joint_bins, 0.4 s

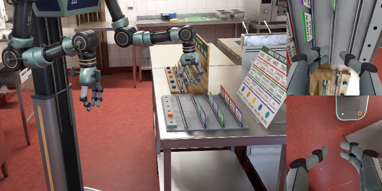R joints -24 2 133 2 -109 -90, 277 -241 169, 0 0 -100, -2 100 0, 26, tips 0 -22 146, 12 21 147, -12 21 147. L joints 13 4 87 2 -96 25, 508 274 121, 8 4 -100, -90 -44 -8, 22, tips 0 20 146, 12 -19 147, -12 -19 147. Torso joints 945. Base. Camera 896 -1141 594, -39 85 -35, 91 40 -4

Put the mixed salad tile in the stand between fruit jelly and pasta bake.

128 128 128 128 128 128 52 128 128 128 128 128 128 128 128 128 164 91 66 94 149 135 44 128 128 128 128 128 128 128 128 128 128 128 128 128
